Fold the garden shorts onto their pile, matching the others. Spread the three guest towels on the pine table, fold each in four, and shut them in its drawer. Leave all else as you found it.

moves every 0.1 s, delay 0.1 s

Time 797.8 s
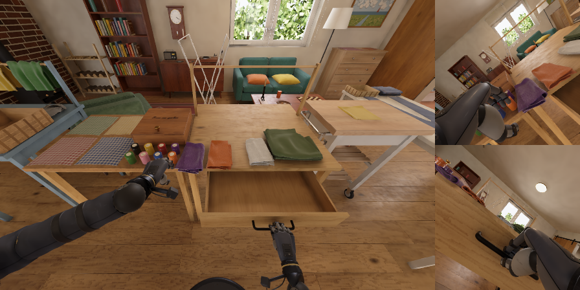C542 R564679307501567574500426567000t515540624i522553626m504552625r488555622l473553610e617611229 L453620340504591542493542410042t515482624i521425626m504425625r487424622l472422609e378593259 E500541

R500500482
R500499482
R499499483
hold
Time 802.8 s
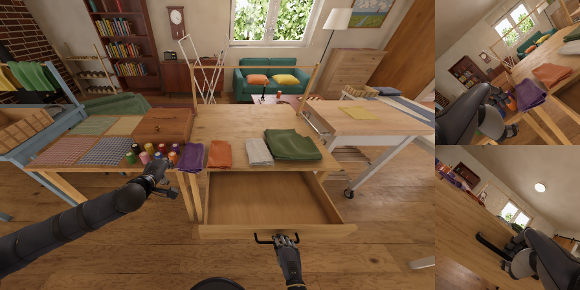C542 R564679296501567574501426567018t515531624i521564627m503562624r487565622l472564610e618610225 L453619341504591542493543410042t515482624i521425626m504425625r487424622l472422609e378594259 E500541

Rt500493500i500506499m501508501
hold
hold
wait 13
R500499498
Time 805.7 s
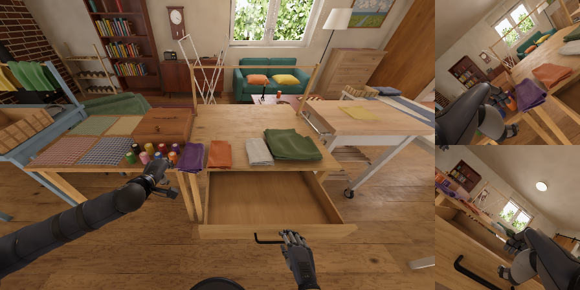C542 R564654291501572570501430572032t515523624i521571626m504570625r487571622l472573609e630594224 L453619341504590542493543410042t515482624i521425626m504425625r487424622l472422609e378594259 E500541

R500476516495500500500
R500479524494500500500
R500481533494500500500
R500483541494500500500
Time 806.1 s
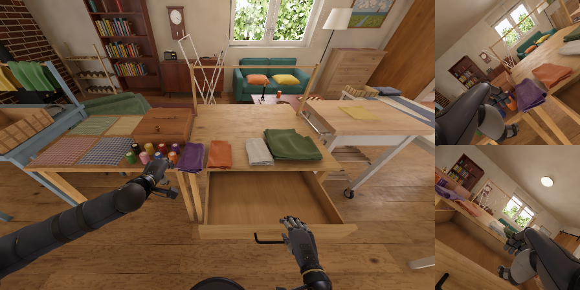C542 R564645299501577564501436577032t515523624i521571626m504570625r487571622l472573609e632589228 L453619341504590542493543410042t515482624i521425626m504425625r487424622l472422609e378594259 E500541

R500484547493500500500
R500485551493500500500e499500525
R500487553493500500500
R500490554493500500500
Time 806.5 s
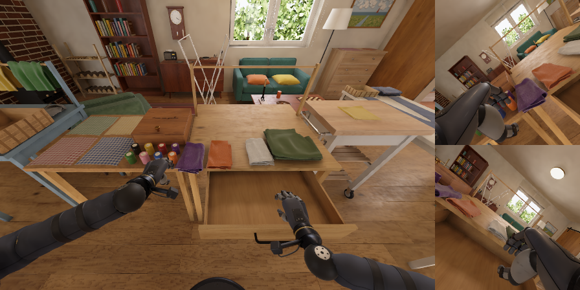C542 R564638323501584555500445584032t515523624i521571626m504570625r487571622l472573609e632589239 L453619341504590542493543410042t515482624i521425626m504425625r487424622l472422609e378594259 E500541

R500492552493500501500
R500495550493500501500
R500497548492500500500e488506533
R499499547491500500500e487504535
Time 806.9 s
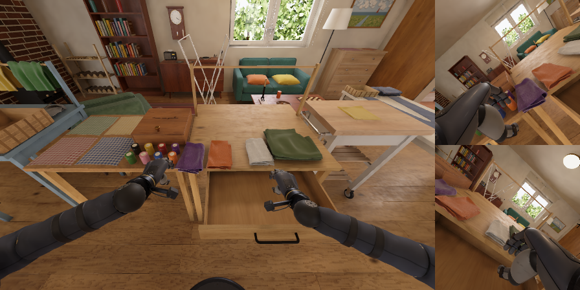C542 R564636345500590545501455590032t515523624i521571626m504570625r487571622l472573609e628592253 L453619341504590542493543410042t515482624i521425626m504425625r487424622l472422609e378594259 E500541

R499500547491500500500e484503536
R500501548491500500500e482502537
R500501549491500500500e480500538
R500502548491501500500e477498538
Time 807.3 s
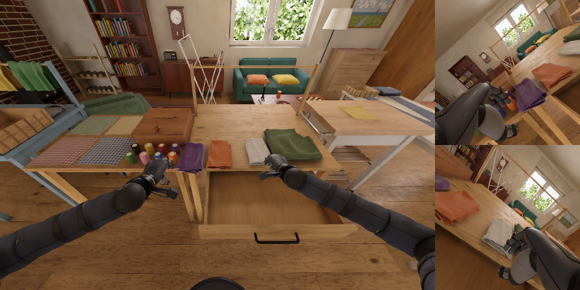C542 R564636366500595531500469595032t515523624i521571626m504570625r487571622l472573609e620593269 L453619341504591542493542410042t515482624i521425626m504425625r487424622l472422609e378594259 E500541

R500502547491501500500e475495538
R500503545491500500500
R500503542491500500500
R500504537492500500500
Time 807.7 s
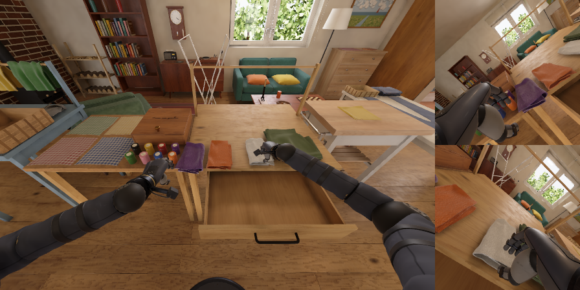C542 R564638386500598517501483598032t515523624i521571626m504570625r487571622l472573609e608590286 L453619341504591542493543410042t515482624i521425626m504425625r487424622l472422609e378594259 E500541

R500506533493500500500
R500510530493500500500
R501514527494500500500
R501515522495501499500
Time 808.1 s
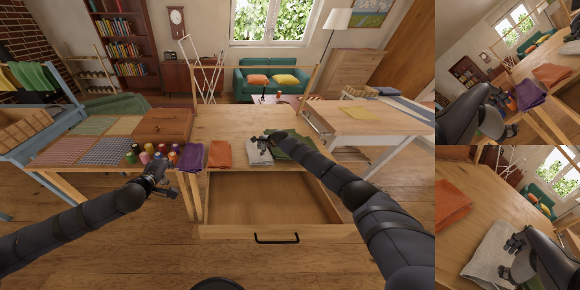C542 R564642399499600506500494600032t515523624i521571626m504570625r487571622l472573609e594587298 L453619341504591542493543410042t515482624i521425626m504425625r487424622l472422609e378594259 E500541

R501513515497501499500
R500509509499500500500
R501504503
hold
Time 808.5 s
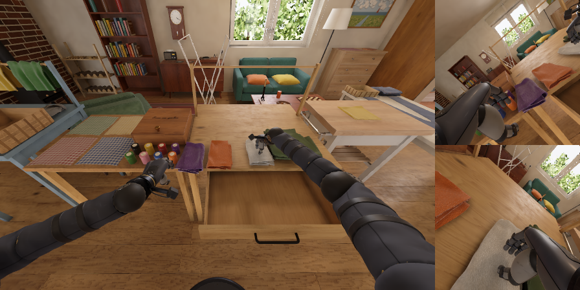C542 R564646404500600503500497600032t515523624i521571626m504570625r487571622l472573609e586587302 L453619341504591542493543410042t515482624i521425626m504425625r487424622l472422609e378594259 E500541

hold
hold
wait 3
R500501500
hold
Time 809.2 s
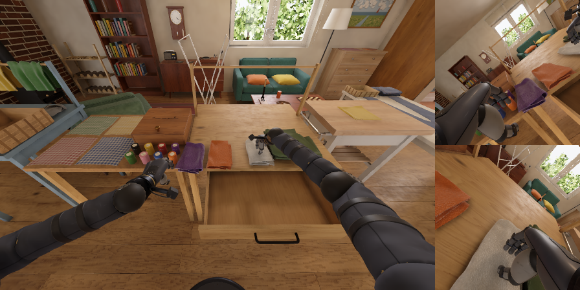C542 R564646404500600503501497600032t515523624i521571626m504570625r487571622l472573609e586587302 L453619341504591542493543410042t515482624i521425626m504425625r487424622l472422609e378594259 E500541

hold
hold
R500503501
R500507502
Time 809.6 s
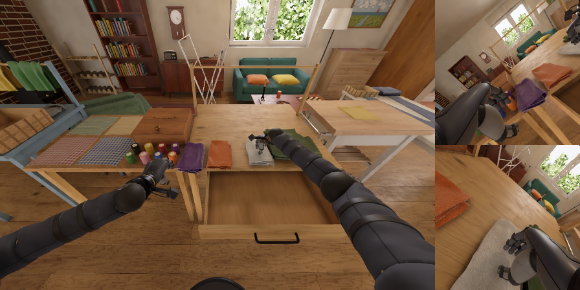C542 R564647404500600503501497600032t515523624i521571626m504570625r487571622l472573609e586587302 L453619341504591542493543410042t515482624i521425626m504425625r487424622l472422609e378594259 E500541

R500510503
R500511503
R500510503
R500508502
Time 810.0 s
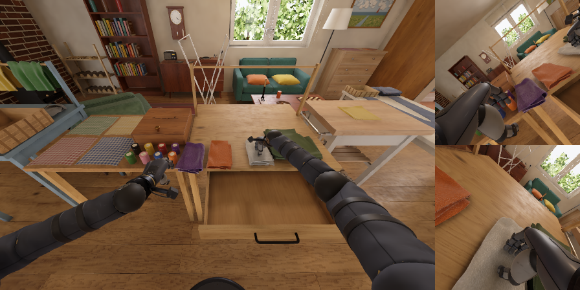C542 R564651405500600503501497600032t515523624i521570625m504569625r487571622l472573609e582588303 L453619341504590542493543410042t515482624i521425626m504425625r487424622l472422609e378594259 E500541

R500505501m500501500
R500505500
R500505500499500500500m500502500
hold
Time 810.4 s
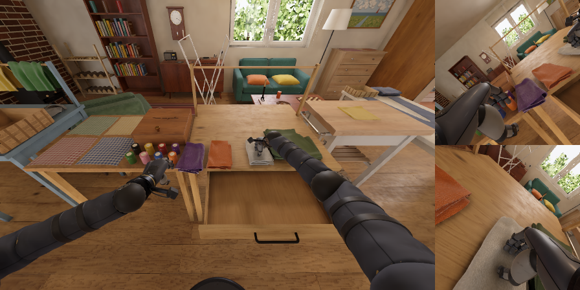C542 R564652406500600503501497600032t515523624i521570625m504569625r487571622l472573609e581588304 L453619341504590542493543410042t515482624i521425626m504425625r487424622l472422609e378594260 E500541

Rm500502501 L500500501
R501505500
Rm500502501
Rt501502500
R500505497i500502500
R500505494m500503501
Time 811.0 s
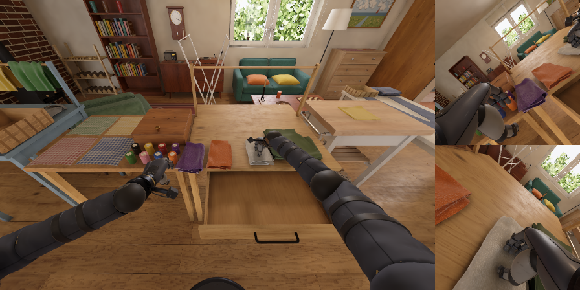C541 R564651406500600503501497600032t515523624i521570625m504570625r487571622l472573609e581588304 L453619341504590542493543410042t515482624i521425626m504425625r487424622l472422609e378594260 E500541

R499505491i501501500
R499505488
R499505486t501497500
R499505485t501496501i500498500m500499500e516503491
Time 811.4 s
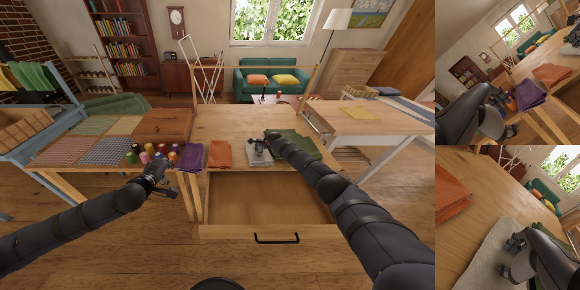C542 R564651403500600503501497600031t515527624i521572625m504573626r487571622l472573609e585589301 L453619341504590542493543410042t515482624i521425626m504425625r487424622l472422609e378593259 E500541

R499505485m500498500
R500505485t500495501i500497500
R500505485t500495501m500498500
R500505485t500494501m499498500
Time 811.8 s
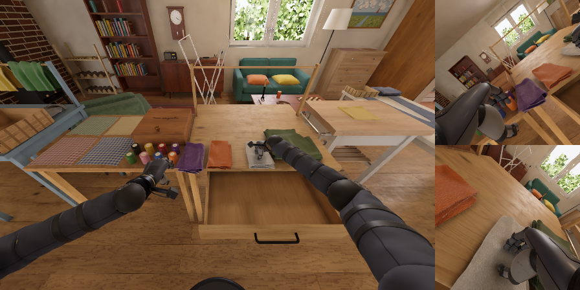C542 R563652397500600504501496600031t515526624i521571626m504572626r487571622l472573609e593591296 L453619341504590542493543410042t515482624i521425626m504425625r487424622l472422609e378594259 E500541

R500505485i499498500
R499505485i499498499m500498499
R499505485t500495500
R499505486
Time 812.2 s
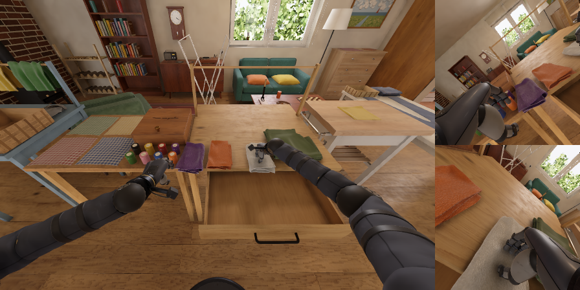C542 R562652391500600504501496600031t515524624i521570625m504570625r487571622l472573609e598592293 L453619341504590542493543410042t515482624i521425626m504425625r487424622l472422609e378594259 E500541

R500505488t500495500m500499500
R500505491
Rt500501500r500495500l500495500
R501505497t501508499i500498500
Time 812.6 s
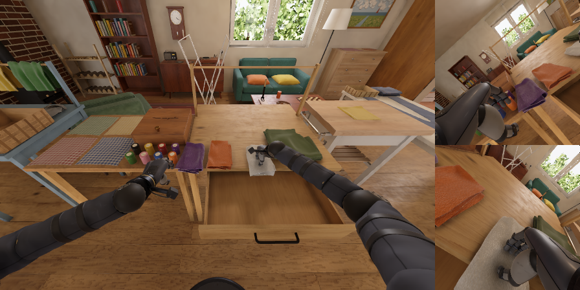C542 R562652387500600503501497600033t515522624i521569625m504570625r487571622l472573609e600593291 L453619341504590542493543410042t515482624i521425626m504425625r487424622l472422609e378594259 E500541

Rt501513498i500495499m500497499
hold
Rt501508499r500498500l500498500
Rt500502500i500498500m500498500r500497500l500498500
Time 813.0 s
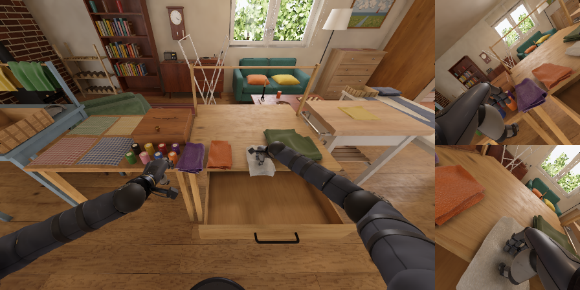C542 R562652387500600503501497600021t516531623i521566624m504568624r487566622l472568609e600593291 L453619341504590542493543410042t515482624i521425626m504425625r487424622l472422609e378594260 E500541

Rl500498500
Rt500499501i500500501m500499501r500497500l500498500
Rt500498501l500498500
Rr500498500l500498500
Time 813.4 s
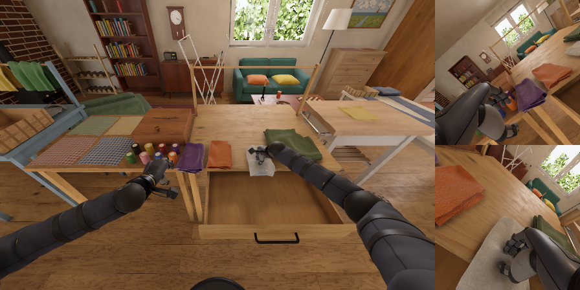C542 R562652387500600503501497600020t516531623i521566625m504567625r487564622l472565609e600593291 L453619341504590542493543410042t515482624i521425626m504425625r487424622l472422609e378594260 E500541

Rm500498500r500498500l500498500
Rr500498500
Rt499498500
Rr500498500l500499500
R501503498t499497500m500499500r500499500l500500501
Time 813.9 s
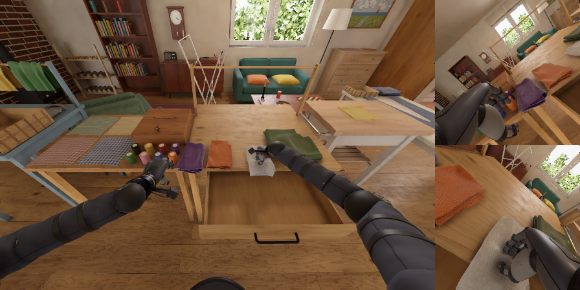C542 R562652387500600503501497600020t515531623i521565625m504566625r487562622l473563609e600593291 L453619341504590542493543410042t515482624i521425626m504425625r487424622l472422609e378594259 E500541

R501500498500500499500t499489502i501509502m500508502r500509501l500507501
R501495498t499474502i501523502m500519502r500525501l498523501
R501490497501500500500t500468501i500531500m500530500r501530501l499532497
R500486496503500500500t500471499i500527498m500527499l499523496
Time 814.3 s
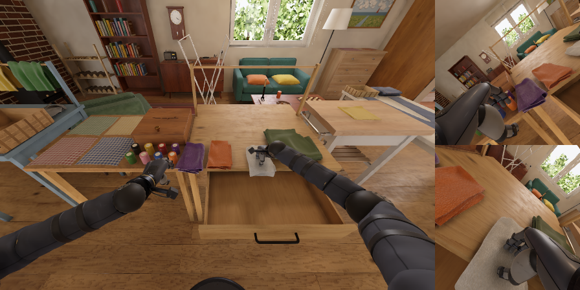C542 R562649386500600504500496600060t514509626i521586627m504584627r487583624l471585610e602592290 L453619341504591542493543410042t515482624i521425626m504425625r487424622l472422609e378594259 E500541

R500488494505501500500m500517498r501514498l502513495
R501490490506501500500t500494499i500504499m500505499r500509498l501506497
R501493482510500500500t501500500i500499500e520503481
R500495475514500500500t500501500e524506473
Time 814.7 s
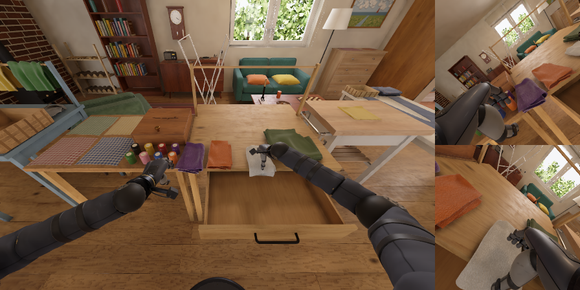C542 R562644382501599515501485599090t515494624i521599625m504599625r488598622l473595607e608593284 L453619341504591542493542410042t515482624i521425626m504425625r487424622l472422609e378593259 E500541

R500497467515499500500t500501500
R500497465515499500500
R500500468515500500500
R499502473515500501500
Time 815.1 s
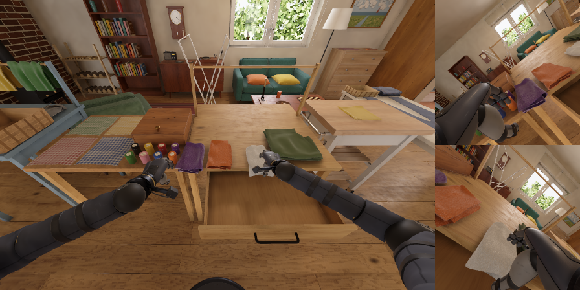C542 R562643369501593538501462593089t515495624i521598625m504599625r488599622l473595607e617598269 L453619341504590542493543410042t515482624i521425626m504425625r487424622l472422609e378593259 E500541

R500508477515500501500
R500514480515500500500
R500519482515500500500
R500521484515500500500e492521474
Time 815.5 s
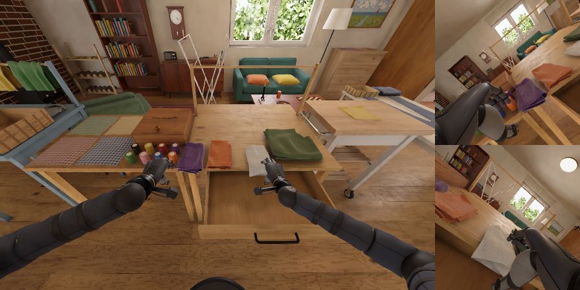C542 R562648360500582558501442582089t515495624i521598625m504599625r488599622l473595607e617606255 L453619341504591542493543410042t515482624i521425626m504425625r487424622l472422609e378593259 E500541

R501521489515500500500
R500518495514500500500
R499516504511500499500
R500513513508500499500
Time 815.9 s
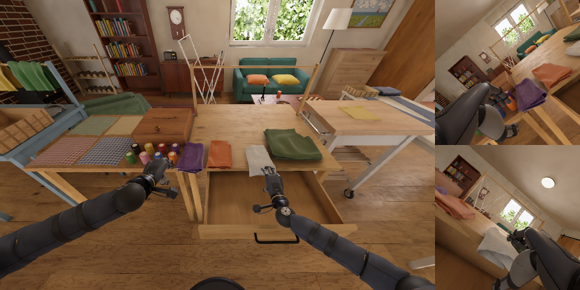C542 R562655359500568573500427568089t515495624i521598625m504599625r488599622l473595607e611614249 L453619341504591542493543410042t515482624i521425626m504425625r487424622l472422609e378593259 E500541

R500509516505500500500
R500505513503500500500
R500502507
hold
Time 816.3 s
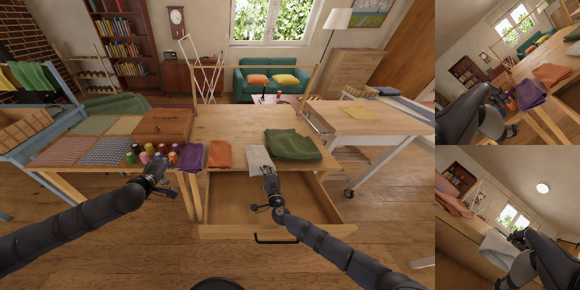C542 R562658364501564576500424564089t515495624i521598625m504599625r488599622l473595607e607617251 L453619341504591542493543410042t515482624i521425626m504425625r487424622l472422609e378593259 E500541

hold
hold
R500500503501500500500t500495500i500505500m500504500r500505500l499506497
R500500506t500493499i500507499m500507500r500507500l500506497
R500500509502500500500i500506499l500506497
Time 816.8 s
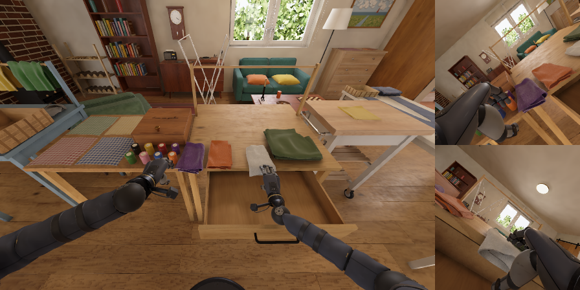C542 R562658365500564577500423564095t515492624i521602625m504601625r488602622l473597606e606617252 L453619341504591542493543410042t515482624i521425626m504425625r487424622l472422609e378593259 E500541

R501501511503500500500t500497499r500503500l499506497
R500501512503500500500l499505497
R499501512502500500500r500501500
R500501512502500500500
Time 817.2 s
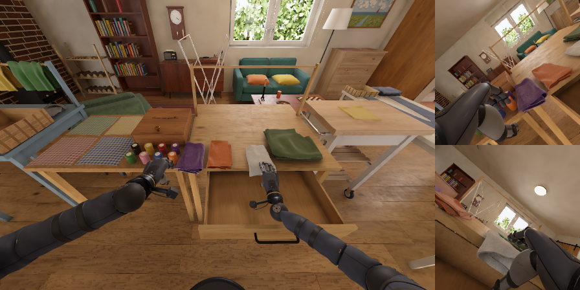C542 R562658369501561579500421561096t515488623i521605624m504606625r488606622l472603603e604618255 L453619341504591542493543410042t515482624i521425626m504425625r487424622l472422609e378593259 E500541

R500501512502500500500
R500501512
R500501513502500500500
R500501512
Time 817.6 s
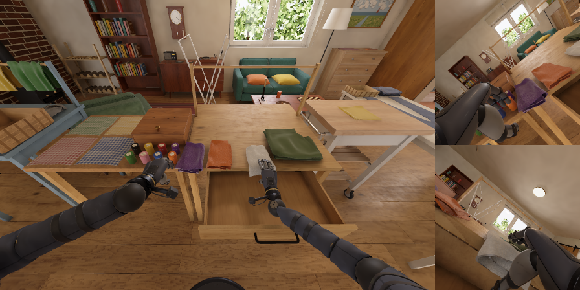C542 R562658375501559581500419559096t515488623i521606624m504606625r488607622l473601604e601619259 L453619341504591542493543410042t515482624i521425626m504425625r487424622l472422609e378593259 E500541

R500500511502500500500
R500500510
R500500509
R501499508
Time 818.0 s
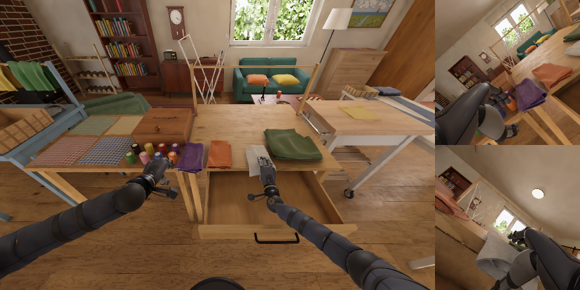C542 R562659380500557582500418557096t515488623i521606624m504606625r488607622l473601604e597619264 L453619341504591542493543410042t515482624i521425626m504425625r487424622l472422609e378593259 E500541

R500498507
R500497506
R500498504
hold
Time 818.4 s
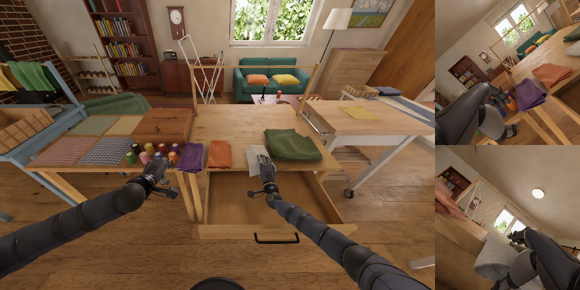C542 R562658383501557582500418557096t515488623i521606624m504606625r488607622l473601604e596618265 L453619341504591542493543410042t515482624i521425626m504425625r487424622l472422609e378593259 E500541

hold
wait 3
R500499497t500511501i500494501m500493500r500493500l499493503
R500499494t500517501i500488501m500488500r500488500l500489505
R500499493t500515501i500487501m500488500r500488500l500488504
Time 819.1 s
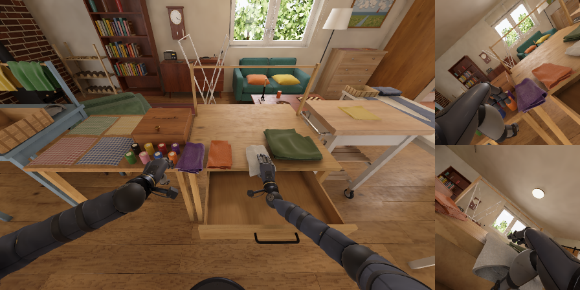C542 R562658383500557582500418557094t515493624i521602625m504602625r488603622l473596607e597619264 L453619341504591542493542410042t515482624i521425626m504425625r487424622l472422609e378593259 E500541

R500498493t500513500i500488500m500488500r500489500l500487501
R500497494t500513500i500489500m500488500r500488500l499489500
R501498494t500513500i500489500m500488500r500488500l499496500
R500497494t500505500i500489500m500488500r500488500l499498500
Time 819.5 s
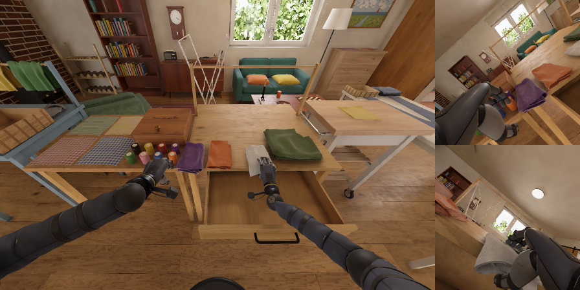C542 R562657380501557582500418557060t515511624i521586626m504586625r488587622l473580609e599619262 L453619341504591542493543410042t515482624i521425626m504425625r487424622l472422609e378593259 E500541

R500497494t500503500i500496500m500495500r500495500l500499500
R500497495t500498500r500494500l500497500
R500497495t500508499i500496499m500499499r500494500l500497500e505497498
R500496495t500502500i500497500m500498500r500498500l501500500
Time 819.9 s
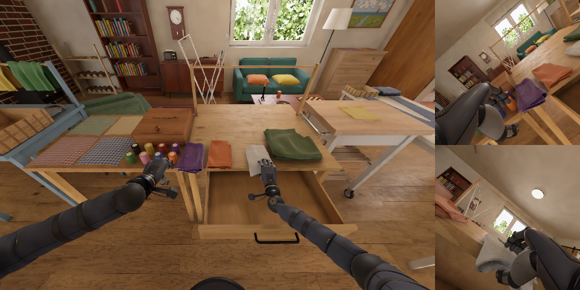C542 R562656377501557582500418557049t515515624i521579626m504579625r488578622l472578609e601618260 L453619341504591542493543410042t515482624i521425626m504425625r487424622l472422609e378593259 E500541

R500496496t500508500i500495500m500497500r500496500l500497500
R500497496t501516497i500491499m500494499r500496500l500496500
R500496497t500498500i500501500m500499500r500501500l500501500
R500496497i500503500
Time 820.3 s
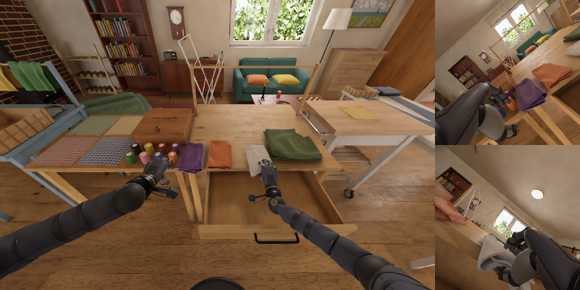C542 R562654375501557582500418557030t516527623i521571625m504574624r488573622l473575609e602618259 L453619341504591542493543410042t515482624i521425626m504425625r487424622l472422609e378594259 E500541

R500496497l500504500
R501496498
hold
R499498501
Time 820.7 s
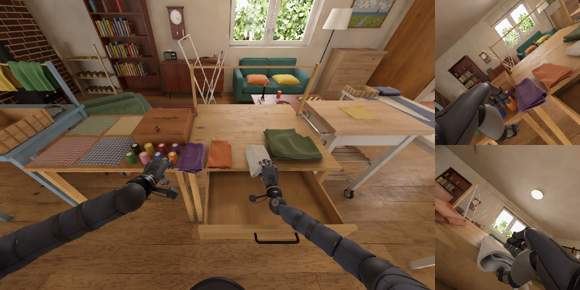C542 R562653374501557582500418557044t515517624i521576625m504576625r488576622l473579609e603617258 L453619341504591542493543410042t515482624i521425626m504425625r487424622l472422609e378594259 E500541

R499499502
R500499504
R500499504
R500499504
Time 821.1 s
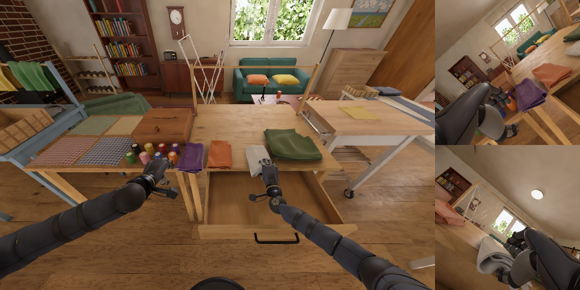C542 R562652376500557582500418557044t515517624i521576625m504576625r488576622l473579609e603617259 L453619341504591542493543410042t515482624i521425626m504425625r487424622l472422609e378594259 E500541

R500499504
R500499504
R500499504
R500499503
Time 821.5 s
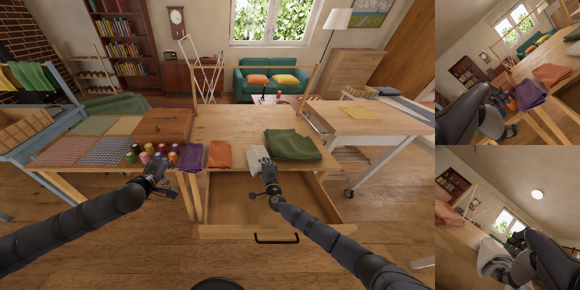C542 R562652377501557582500418557044t515517624i521576625m504576625r488576622l473579609e602617260 L453619341504591542493543410042t515482624i521425626m504425625r487424622l472422609e378594259 E500541

R500499503
hold
hold
hold
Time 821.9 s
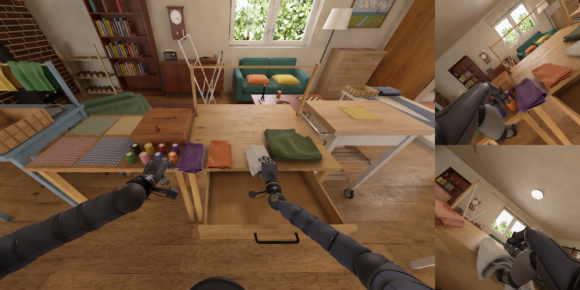C542 R562652378501557582500418557044t515517624i521576625m504576625r488576622l473579609e601617261 L453619341504591542493543410042t515482624i521425626m504425625r487424622l472422609e378594259 E500541

hold
R500501499t500503500i500498500m500498500r500497500l500498500
Rt500505500i500495500m500495500r500495500l500495500
R500502499t500505500r500495500
R500502498t500504500i500495500m500495500r500495500l500495500
R500502498t500504500i500496500m500495500r500495500l500495500
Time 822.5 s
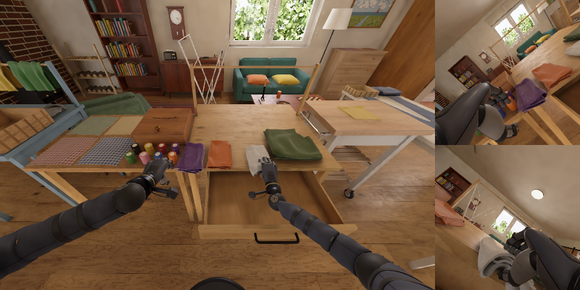C542 R562652378500557582500418557034t515522624i521571625m504571625r488571622l473574609e601618260 L453619341504591542493543410042t515482624i521425626m504425625r487424622l472422609e378594259 E500541

R500501498i500496500m500495500r500495500l500495500
R500502498t500504500i500496500m500495500r500494500l500495500
Rt500504500i500496500m500495500r500494500l500495500
R500502499t500504500i500496500m500495500r500494500l500495500
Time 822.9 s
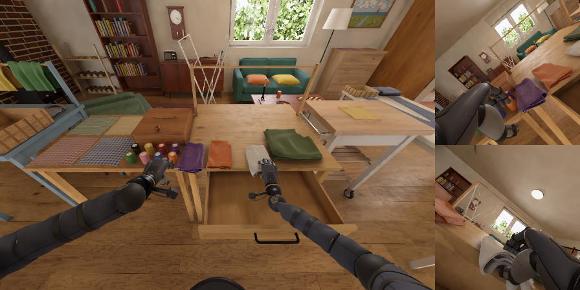C542 R562653377500557582500418557025t515526624i521566625m504565625r488564622l473568609e601618260 L453619341504591542493543410042t515482624i521425626m504425625r487424622l472422609e378594259 E500541

R500502499t500504500i500495500m500495500r500494500l500495500
R500502498t500504500i500495500m500495500r500494500l500495500
R500501498t500505500i500495500m500495500r500494500l500495500
Rt500505500i500495500m500494500r500494500l500495500
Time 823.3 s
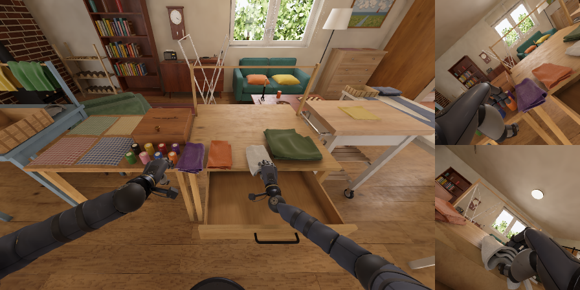C542 R562654377501557582500418557016t515530625i521561626m504560626r488557622l473561609e601618260 L453619341504591542493543410042t515482624i521425626m504425625r487424622l472422609e378594259 E500541

R501501499t500505500i500494500m500494500r500494499l500495500
Rt500506500i500494500m500493499r500493499l500495500
Rt500507499i500493499m501492498r500493499l500495500
Rt500503499i500491499m501496498r500493499l500495500
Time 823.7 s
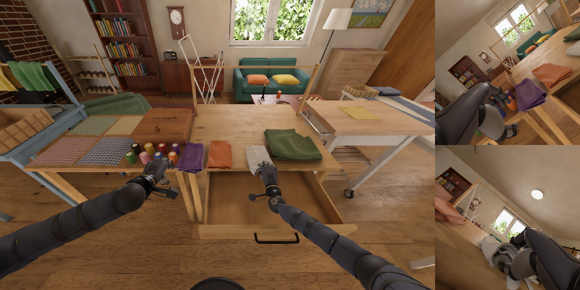C542 R562654376501557582500418557012t515531626i521558627m503557627r487552623l473555609e602618260 L453619341504590542493543410042t515482624i521425626m504425625r487424622l472422609e378594259 E500541

R500501500l500495500
Rt500513496i499493497m500494497r501496498l500496500
Rt502528491i498488494m500491496r501495498
Rt504540483i498481490m501488494r502493497
